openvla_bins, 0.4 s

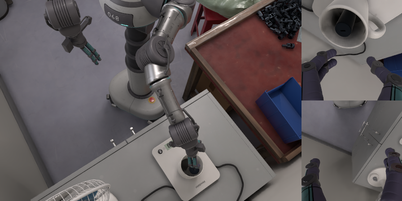R -196 -135 723, 0 36 93, 90 41 -16, 83, tips 0 -50 96, 8 49 97, -8 49 97. L 150 179 795, 37 56 74, 33 -83 46, 40, tips 0 26 96, 8 -25 97, -8 -25 97. Camera 966, 0 -36 -93

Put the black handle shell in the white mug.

128 128 128 128 128 128 255 128 128 128 128 128 128 128 128 128 143 88 119 127 128 128 123 128 128 128 128 128 128 128 128 128
